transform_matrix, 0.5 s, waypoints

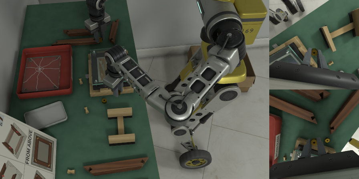R 525 -112 928, 1 0 -100, -80 -61 -1, 19. L 447 211 931, 1 -1 -100, 62 78 0, 19. Base. Camera 424 892 1834, -4 -61 -80, -100 6 0
right matrix: 0.606 -0.796 0.006 0.525 -0.796 -0.606 0.004 -0.112 0.001 -0.007 -1.000 0.928; gripper: 0.019
left matrix: -0.783 0.623 0.006 0.447 0.623 0.783 -0.005 0.211 -0.008 0.000 -1.000 0.931; gripper: 0.019
base: 0.000 0.000 0.000

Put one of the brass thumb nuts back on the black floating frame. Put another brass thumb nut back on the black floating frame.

right matrix: 0.998 -0.070 0.004 0.479 -0.070 -0.998 0.002 -0.084 0.004 -0.003 -1.000 0.957; gripper: 0.000
left matrix: -0.890 -0.457 0.005 0.487 -0.457 0.890 -0.002 0.181 -0.003 -0.004 -1.000 0.956; gripper: 0.000
base: 0.000 0.000 0.001
